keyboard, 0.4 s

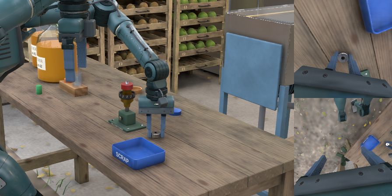R -158 294 1089, 1 100 0, 9 0 100, 110. L 36 606 1463, 0 100 0, -100 0 2, 30. Base. Camera 622, 0 32 95, 100 -1 0

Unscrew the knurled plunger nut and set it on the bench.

L> d1 r2 z13
